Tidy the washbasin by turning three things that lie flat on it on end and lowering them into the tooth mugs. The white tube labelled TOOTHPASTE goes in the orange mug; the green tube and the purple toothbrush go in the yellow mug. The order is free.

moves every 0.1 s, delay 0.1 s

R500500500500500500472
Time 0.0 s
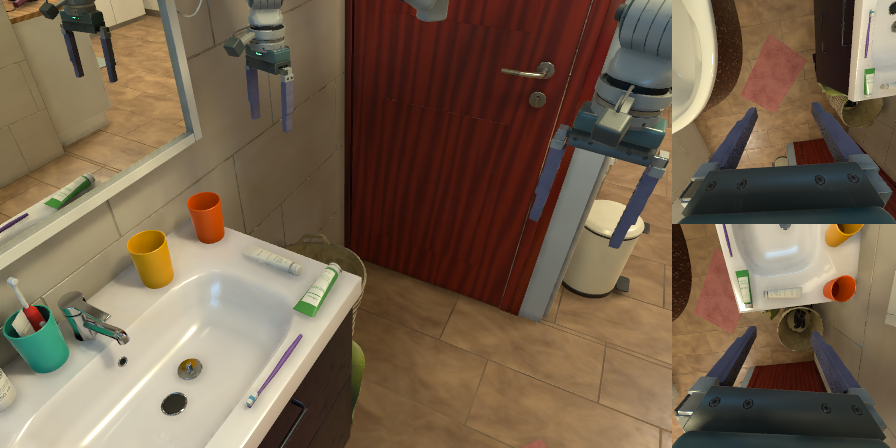C539 R467613467497600492424503564080e457545525 L573595364494600496414497552080e614540407

R500501499500502501500
R501503497500505502500
R502507494500510504500
R502511491499516506500
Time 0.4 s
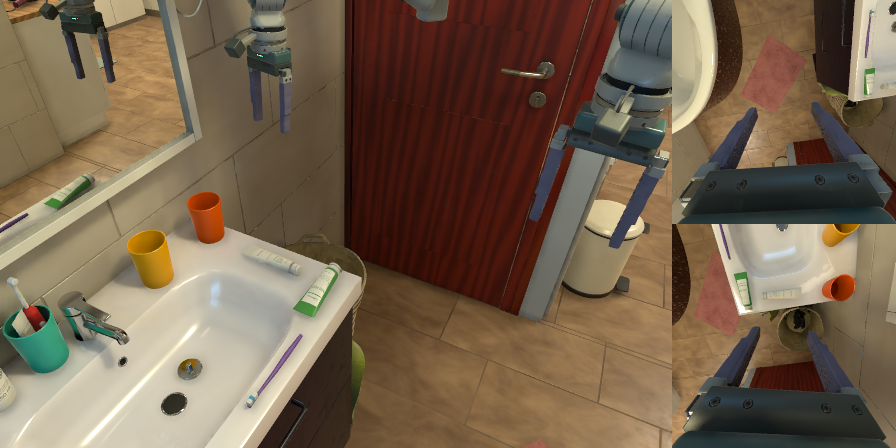C539 R467614466495600492426502568065e458546525 L573595364494600496414497552080e614540407

R503516488499522509500
R503518486499526511500
R504519485499528512500
R504520485499530512500
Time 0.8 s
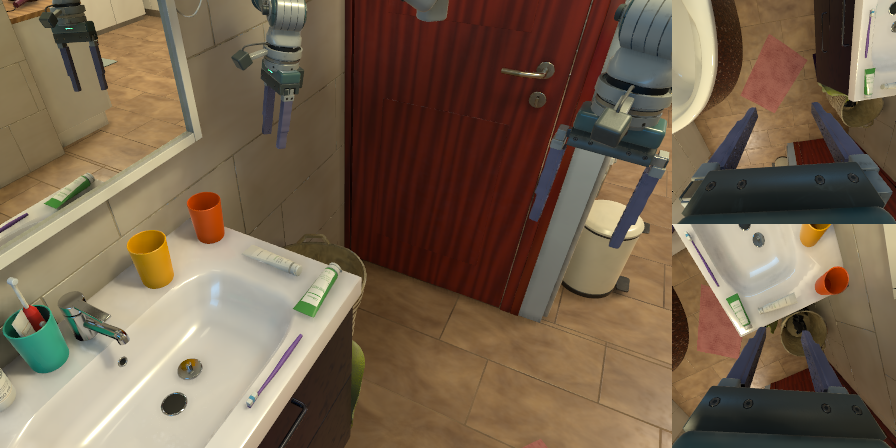C539 R468620461480598494451495587052e465557519 L573595364494600496414497552080e614540407

R504519485499529512500
R504519485499529512500
R504519486499529512500
R505519486499529512500
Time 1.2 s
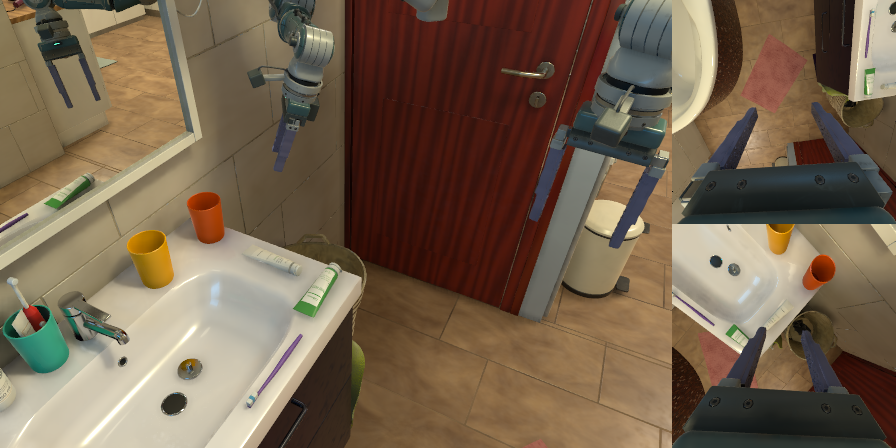C539 R470627456466594503485491598052e477568508 L573595364494600496414497552080e614540407

R505519486499529512500
R506519487498528512500
R505518488498527511500
R505516489499524510500
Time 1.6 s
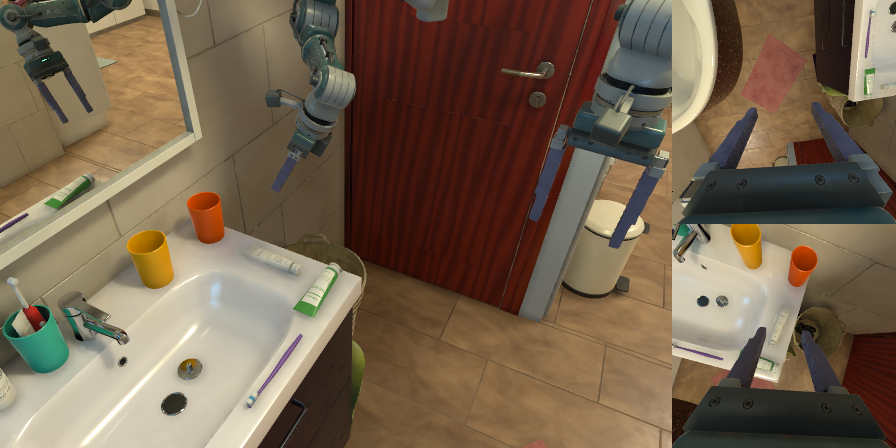C539 R472635450454587520531495595052e489573493 L573595364494600496414497552080e614540407

R504512492499519508500
R503509495499513505500
R501505498500507503500
hold
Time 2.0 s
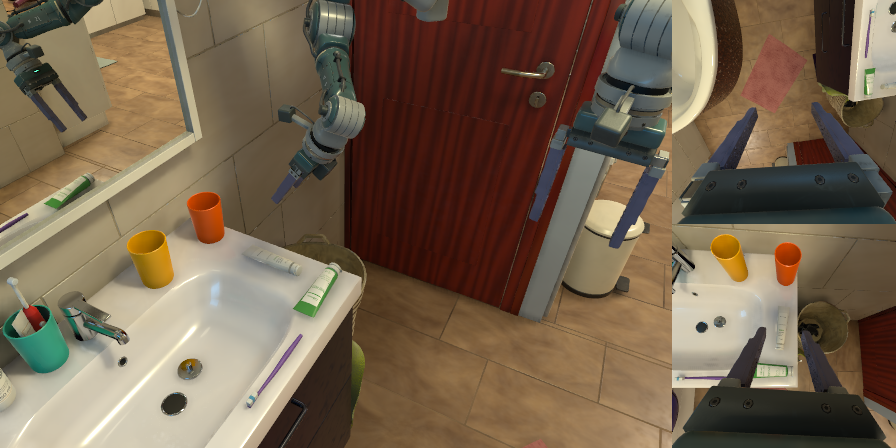C539 R474640447452582529552500586052e497570481 L573595364494600496414497552080e614540407

hold
hold
hold
hold
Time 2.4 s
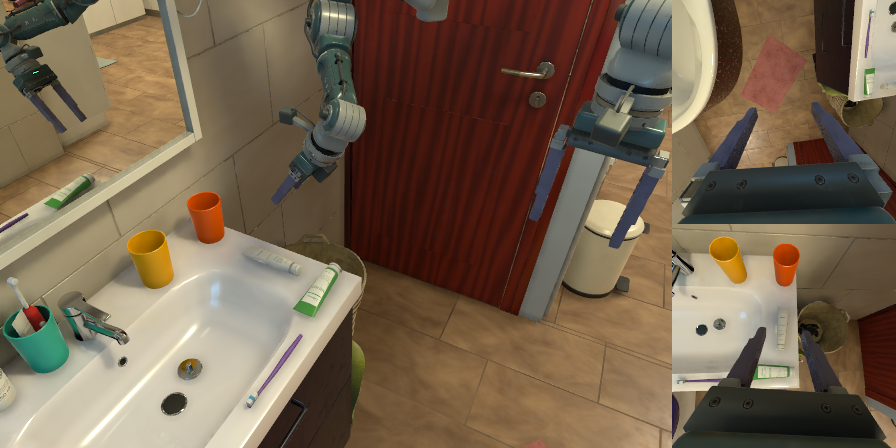C539 R474640447451582531554500584052e498570479 L573595364494600496414497552080e614540407

R500502500 L500502500
R500506500e502507501 L500506500e500506500
R500513500e502514501 L500513500e500513500
R501519501e500521501 L500519500e500520500
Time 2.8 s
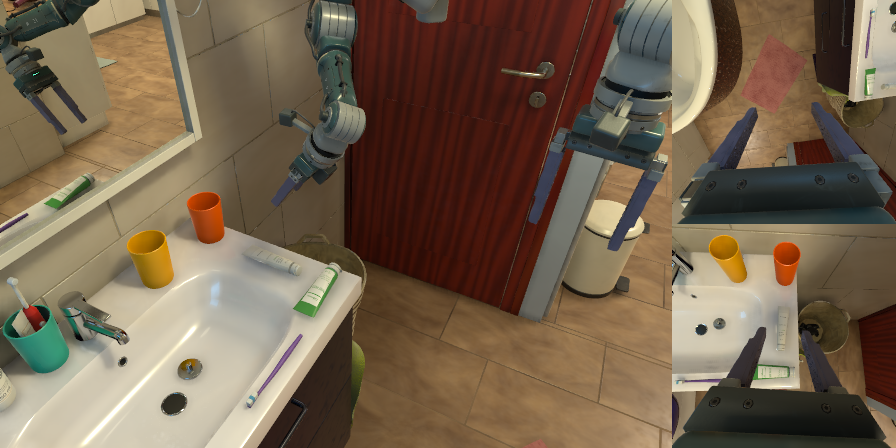C539 R474642447451582531553500585052e498570479 L573597364494600496414497552080e614541407

R500524500e500522499 L500524500e500523500
R500528500e501522497 L500529500e500525501
R500527500e501522498 L500527500e500524501
R500524499e500522500 L500523500e500523500
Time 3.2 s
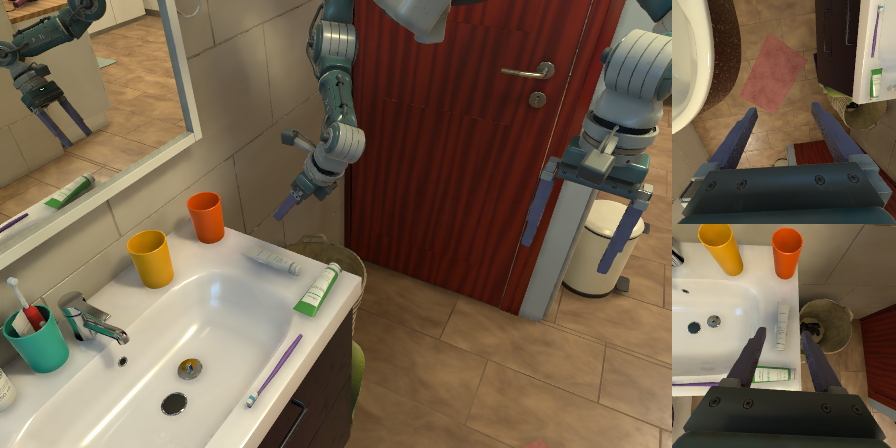C539 R474650447451582531553500585052e498579479 L573605364494600496414497552080e614550407

R500524499e500523500 L500522500e500523500
R500524500e500524500 L500524500e500524500
R500524500e500524501 L500524500e500524500
R500522500e500524501 L500523500e500523500
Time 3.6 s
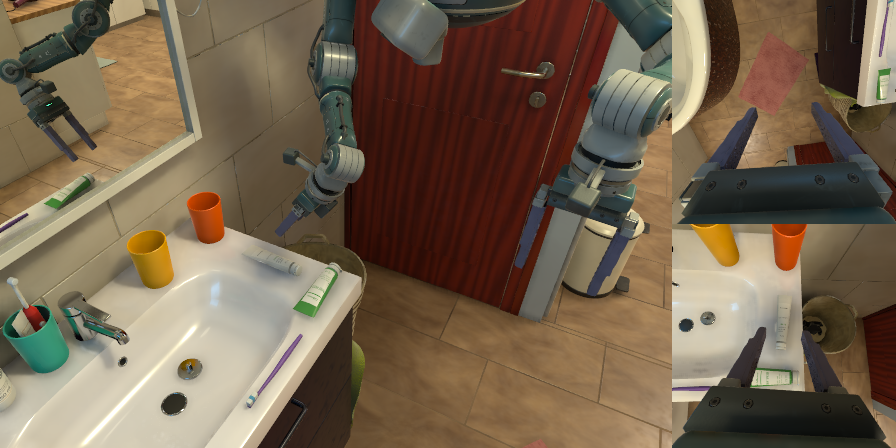C539 R474661447451582531553500585052e498588478 L573616364494600496414497552080e614559407

R500523500e500524501 L500523500e500523500
R500524500e500523500 L500524500e500524500
R500523500e500523500 L500523500e500523500
R500522500e500523501 L500522500e500523500
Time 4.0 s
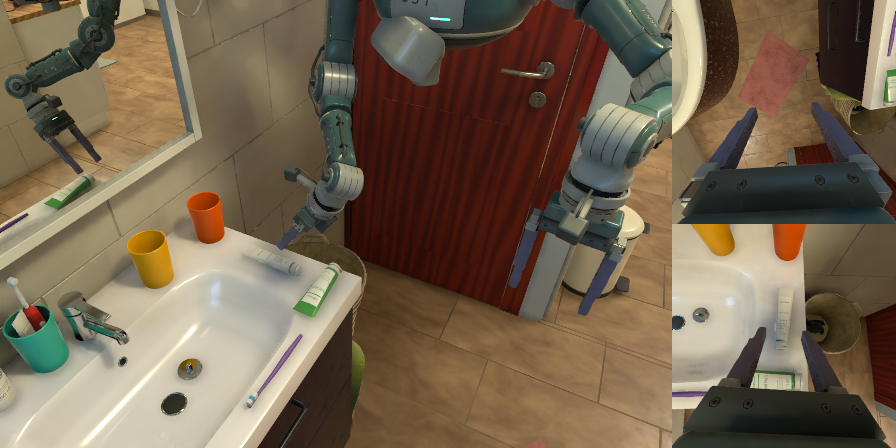C539 R474671447451582531553500585052e498597478 L572626364494600496414497552080e614568407

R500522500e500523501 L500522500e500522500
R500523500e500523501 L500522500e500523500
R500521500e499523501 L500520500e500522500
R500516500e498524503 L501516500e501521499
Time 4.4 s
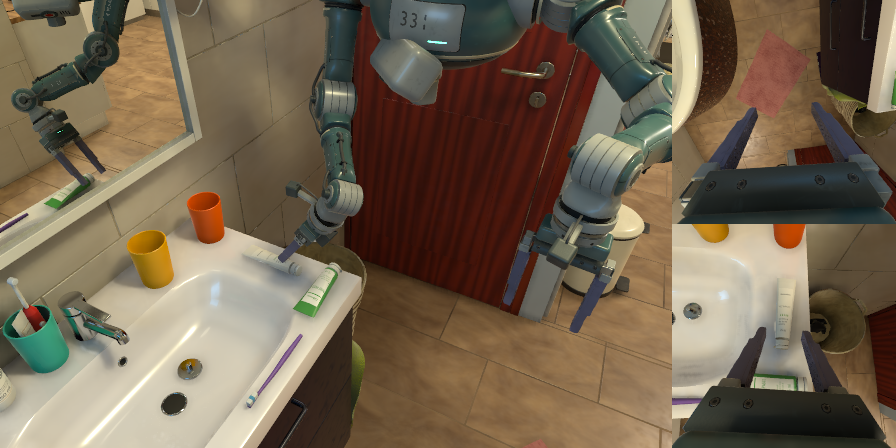C539 R474680447451582531553500585052e498606479 L572634364494600496414497552080e614578407

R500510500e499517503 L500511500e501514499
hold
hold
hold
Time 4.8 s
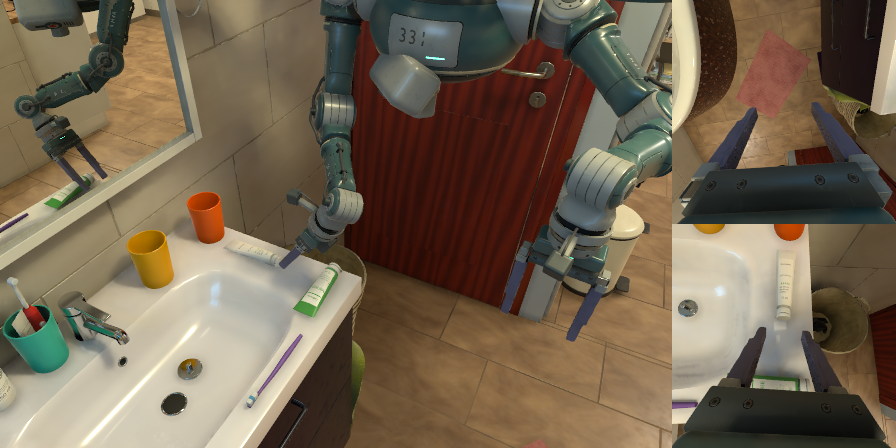C539 R474683447451582531553500585052e498613479 L573638364494600496414497552080e614583407

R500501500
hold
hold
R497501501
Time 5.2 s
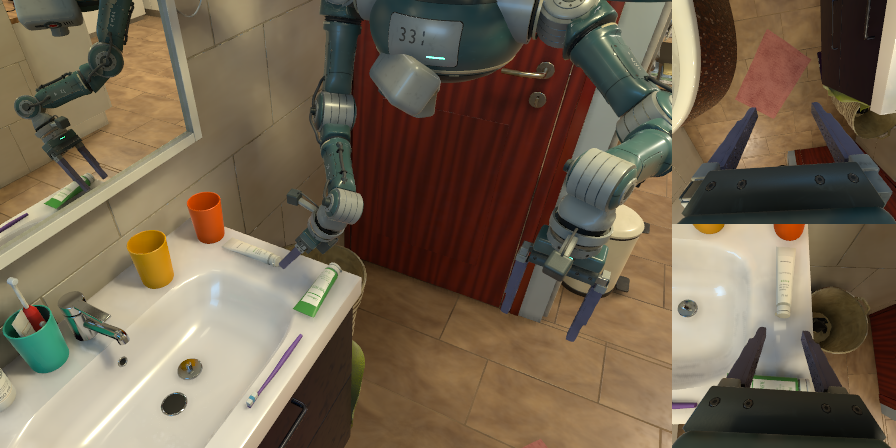C539 R474683447451582531553500585052e498613479 L573638364494600496414497552080e614583407

R494502504
R488504508
R483507511500499500500
R479509513
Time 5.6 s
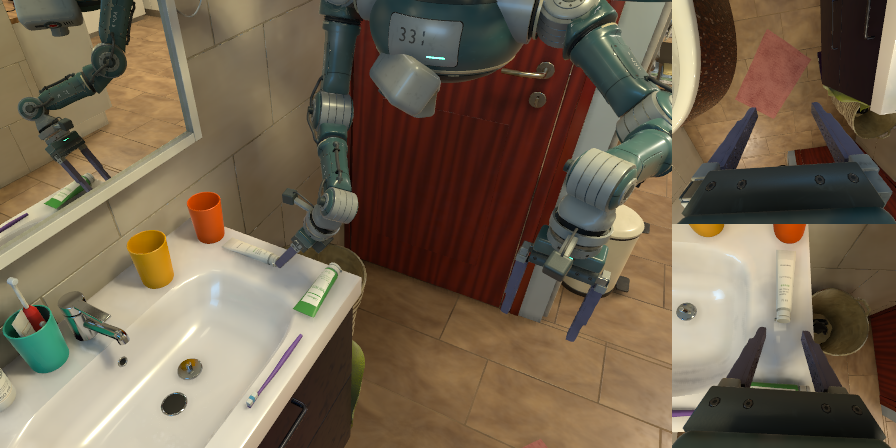C539 R471684448451582531553500585052e497613481 L572638364494600496414497552080e614583407

R477510515500498500500
R476510515
R477511514500499500495
R481512511
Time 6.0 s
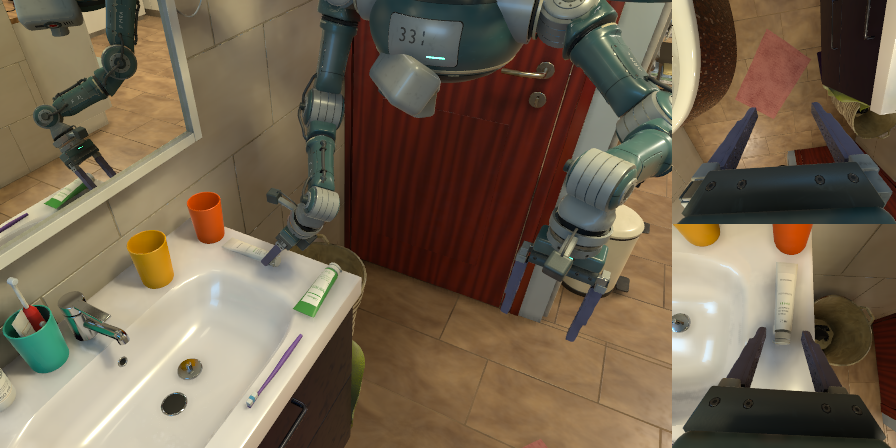C539 R463688453451582530552500586052e492614485 L572638364494600496414497552080e614583407

R487513507500499500495
R493511504
R497508502
R499505501499500500495
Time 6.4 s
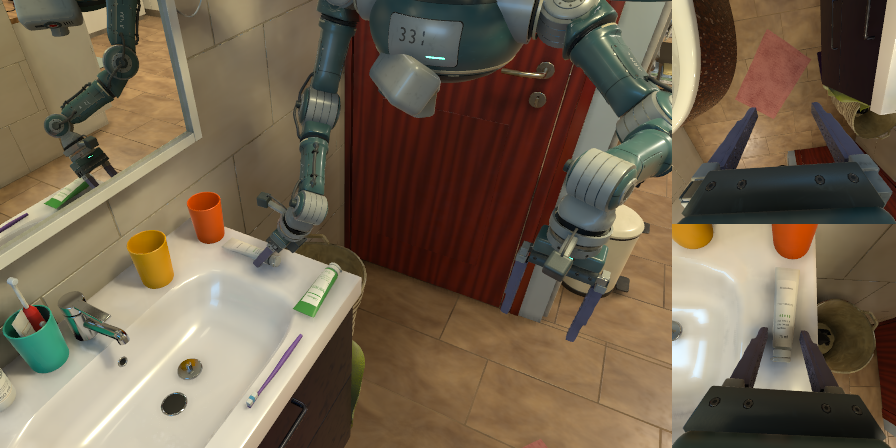C539 R457693457450582530551500586047e490614486 L572638364494600496414497552080e614583407

hold
R500501500500500500495
hold
R500500499500500500495
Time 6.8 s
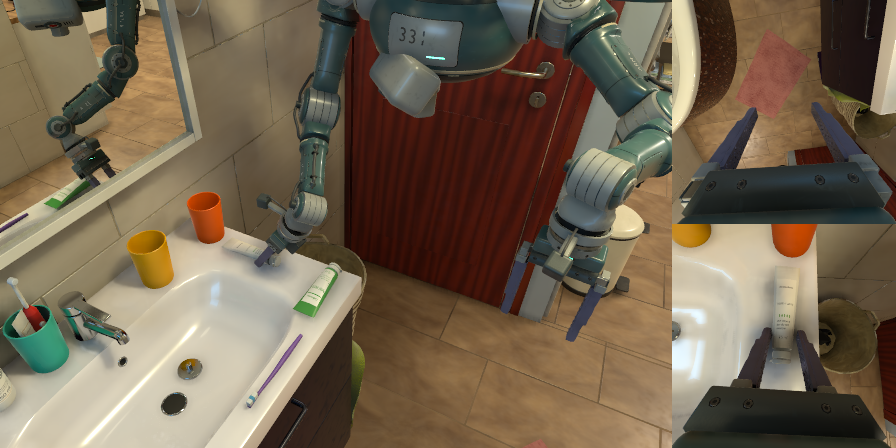C539 R456694457450582529551500586037e490614486 L572638364494600496414497552080e614583407

hold
R500500500500500500495
hold
R500500500500500500495
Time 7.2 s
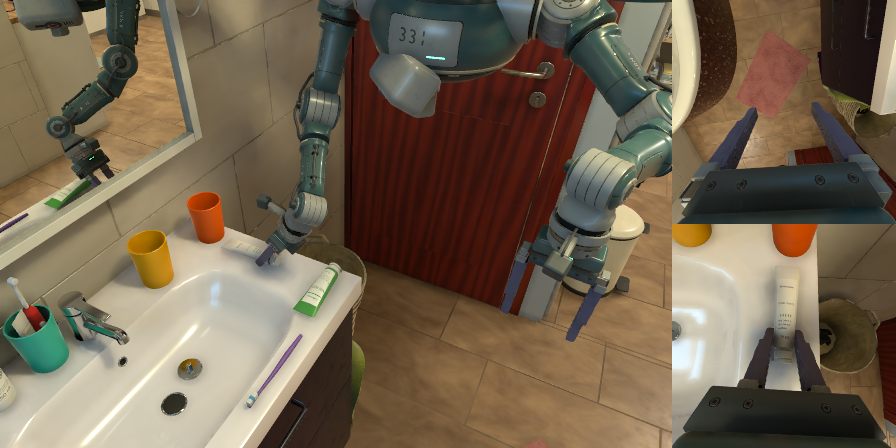C539 R456694457450582529551500586029e490614486 L572638364494600496414497552080e614583407

hold
R500500500500500500495
R500500500500500500504
hold
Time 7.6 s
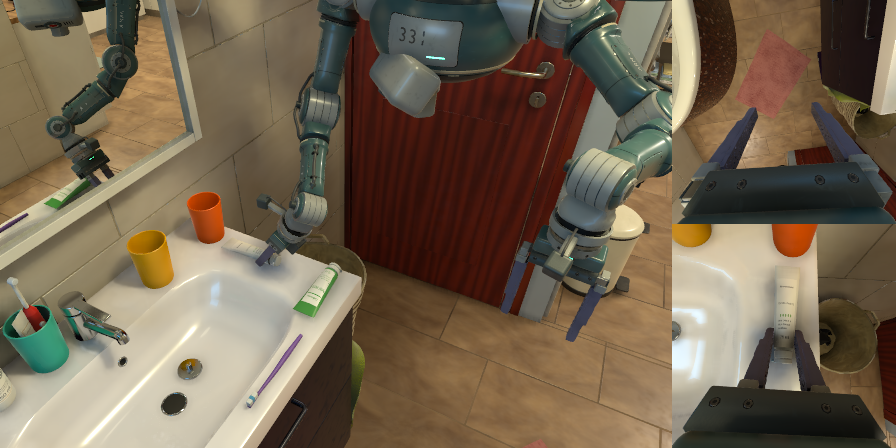C539 R457694457450582529551500586028e490614486 L572638364494600496414497552080e614583407

R500497500
R500493500
R500487501498501501500
R501482503496503502500
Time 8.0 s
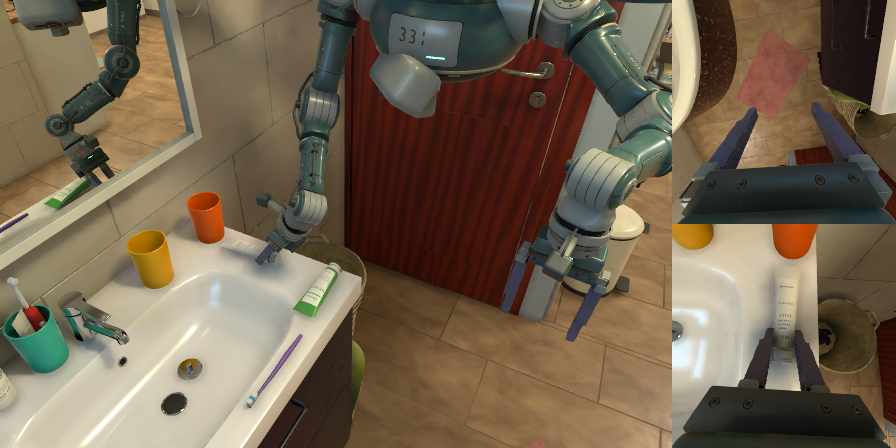C539 R456692457450582529551500586028e490614487 L572638364494600496414497552080e614583407

R502477505491505504500
R502474507487508507500
R503474510482511509500
R504474511478514510500
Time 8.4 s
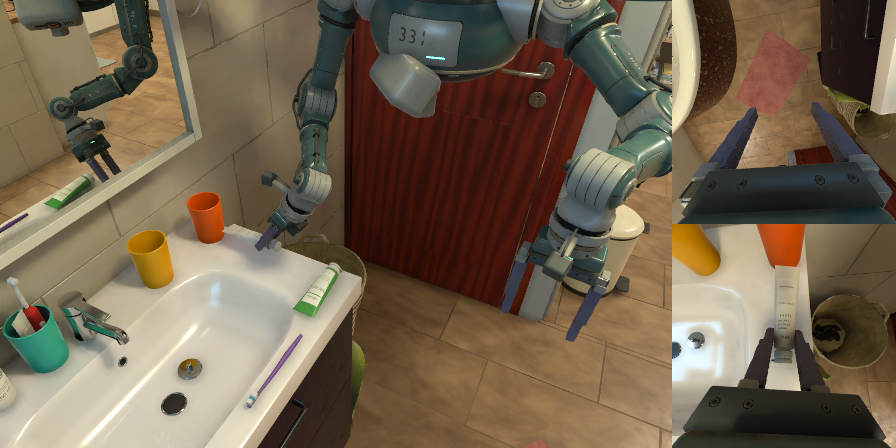C539 R457683459447582521557516581028e488616497 L572638364494600496414497552080e614583407

R504475513475515511500
R504475513475515512500
R504475513474515512500
R504475513474516512500
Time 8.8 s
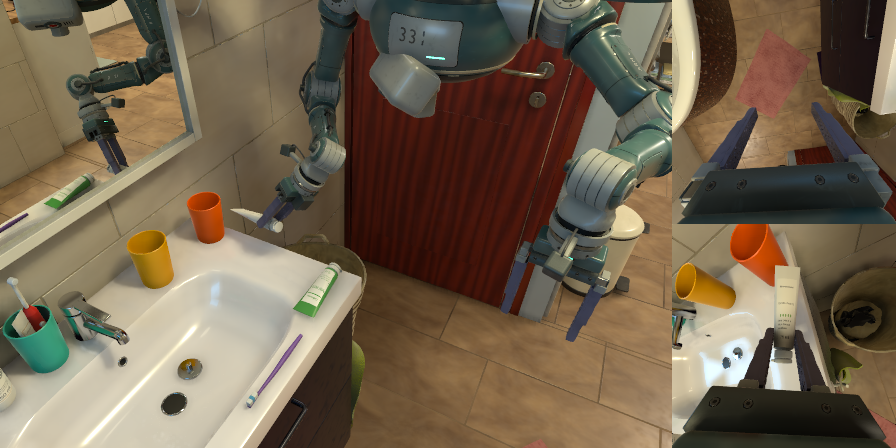C539 R459672464438579505566548557028e490616513 L572638364494600496414497552080e614583407

R503475513475515512500
R504474514475515512500
R502474513475515511500
R498473512475516511500
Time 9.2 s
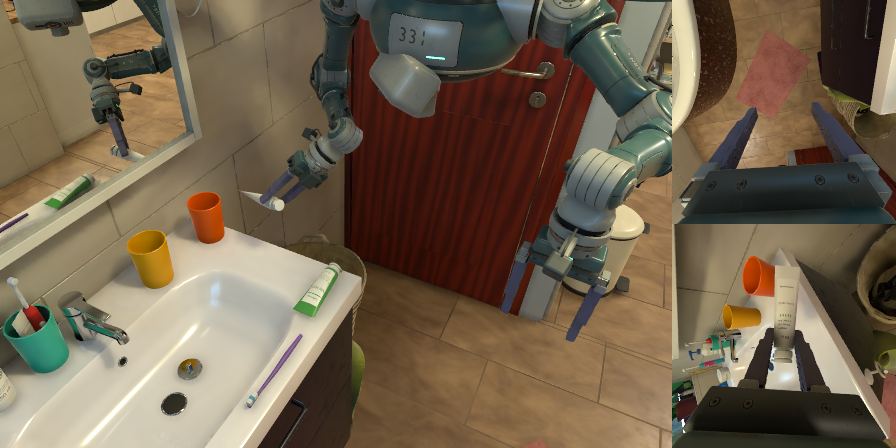C539 R461662469427568493565573522028e495613526 L572638364494600496414497552080e614583407

R492472509475516511500
R486472507475516510500
R480472504475516509500
R476471503475516509500
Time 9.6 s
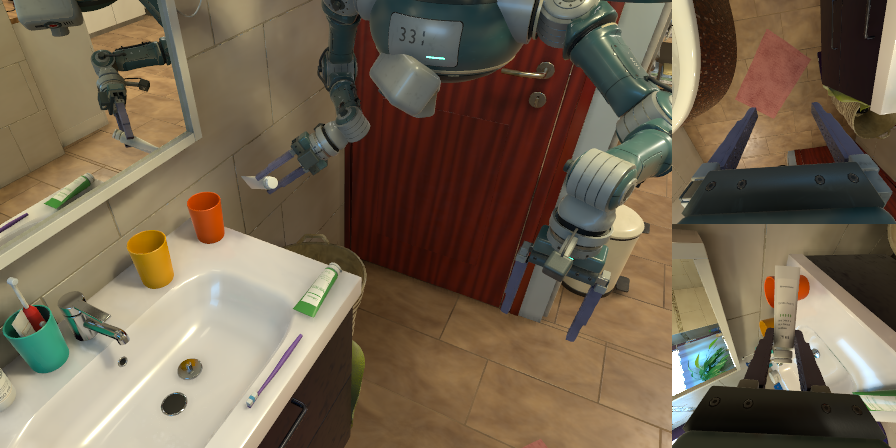C539 R457651473417554489555581481028e500610533 L573638364494600496414497552080e614583407

R474471502475516508500
R474471503475517508500e497501497
R474473503475517508500e497503494
R474475503475517507500
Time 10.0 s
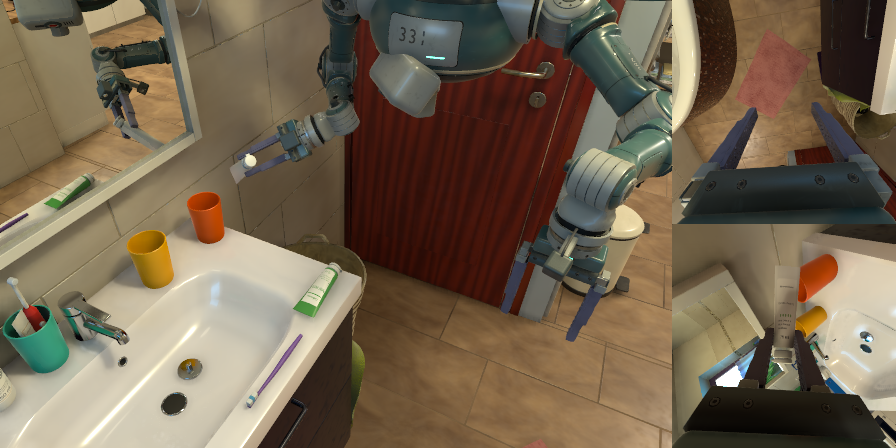C539 R448641473410543491541575447028e500610534 L572638364494600496414497552080e614583407

R475481503476517504500
R476487504477518501500
R477494505476520499500
R477500506476520496500
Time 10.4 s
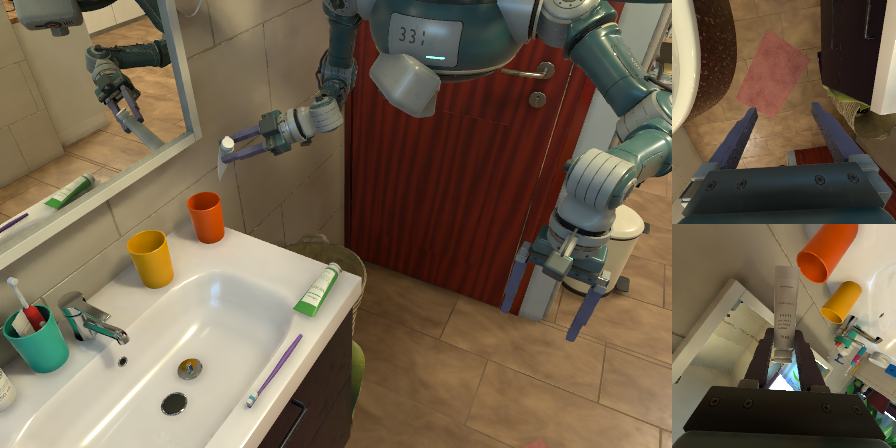C539 R437633475407536502518550415028e500612530 L573638364494600496414497552080e614583407

R478504506476520495500
R478504506476520494500
R480504505478518495500
R482503504480516496500
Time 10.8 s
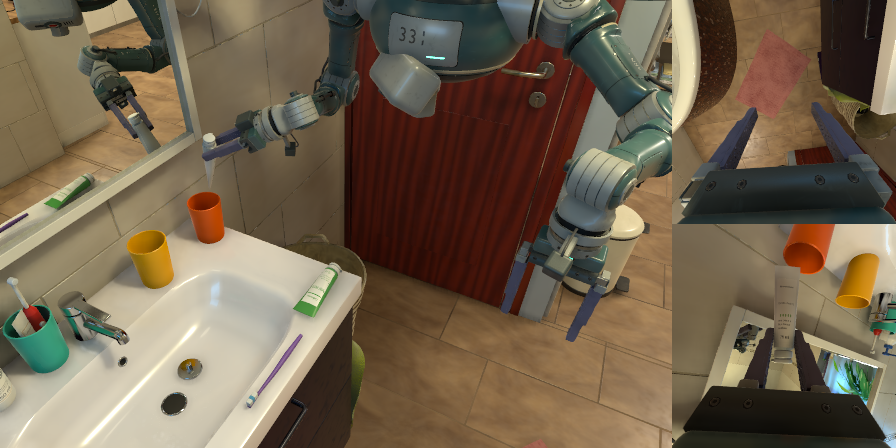C539 R428634477412546514494519402028e500616521 L573638364494600496414497552080e614583407

R487503503485512497500
R491502502490508498500
R495501501495505498500
R498500500498502499500
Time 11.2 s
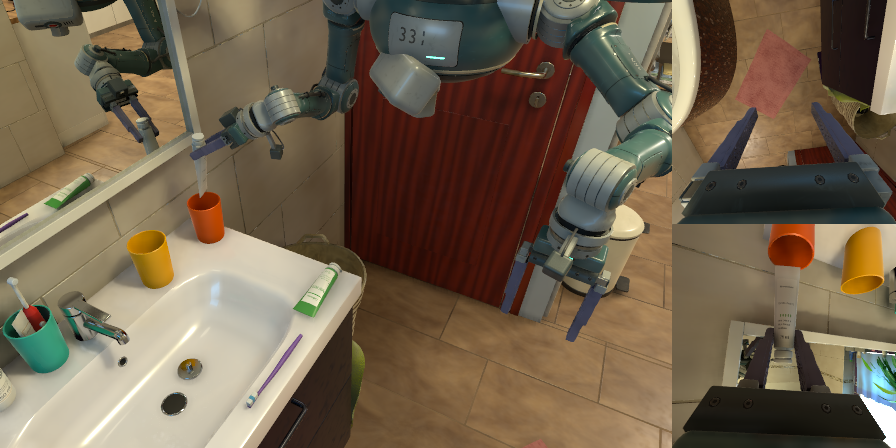C539 R423635478417552518480501402028e499617515 L573638364494600496414497552080e614583407

hold
hold
R500503500
R500508500
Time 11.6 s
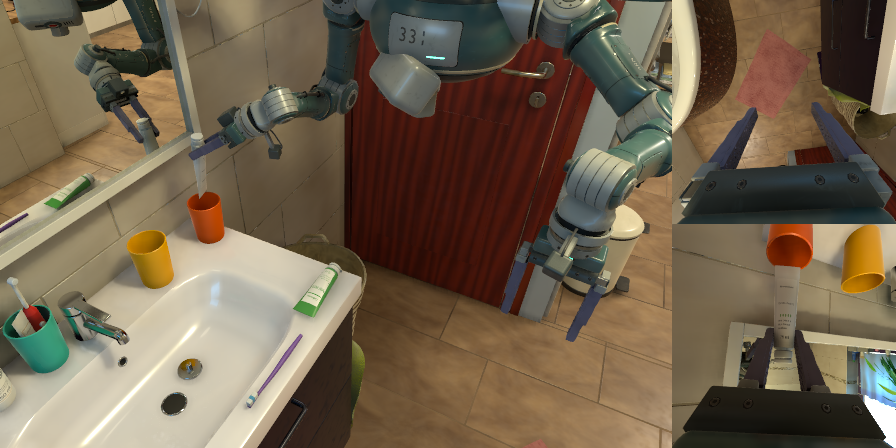C539 R423635478417553518478500402028e499617514 L573638364494600496414497552080e614583407

R500517500500500499500e500500504
R499524501
R497529501499500497500
R496532501499500496500
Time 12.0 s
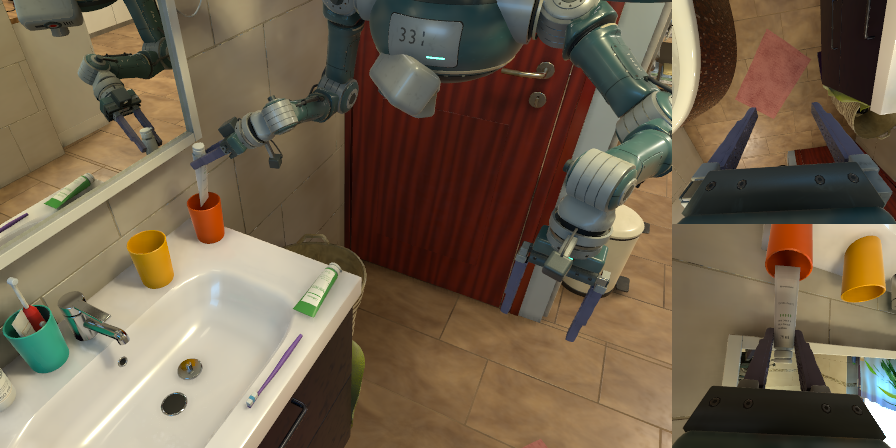C539 R422643478418554518478500402028e499617515 L572638364494600496414497552080e614583407

R494533501499500494500
R493532501498500494500
R493528502498500494500
R494525502498499494500
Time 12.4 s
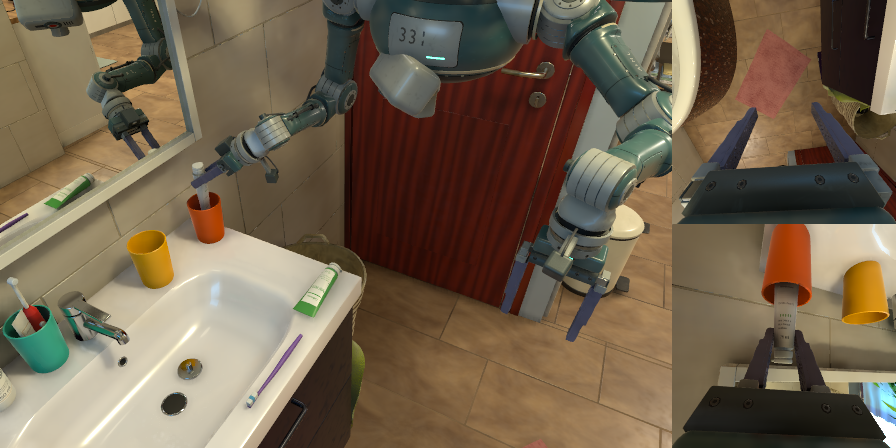C539 R420655479422560518478500402028e498617514 L572638364494600496414497552080e614583407

R495520501499499494500
R495515501499500495500
R497510500499500497500
R498506500499500498516
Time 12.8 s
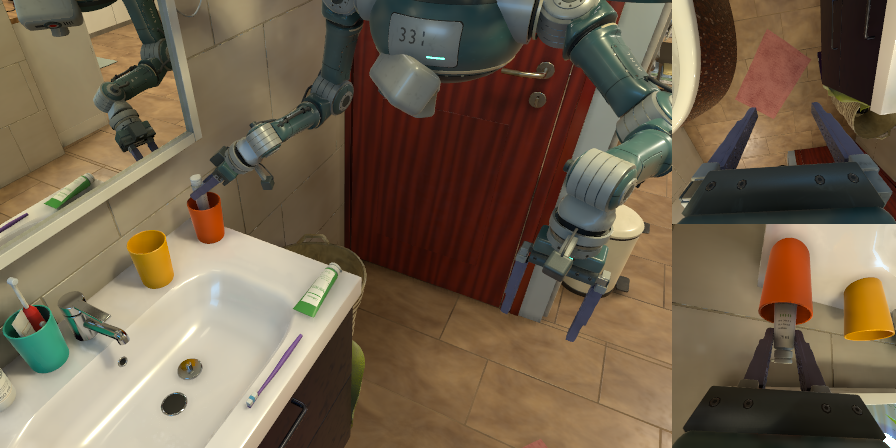C539 R418663479427566516478500402028e496617513 L572638364494600496414497552080e614583407

hold
hold
hold
hold
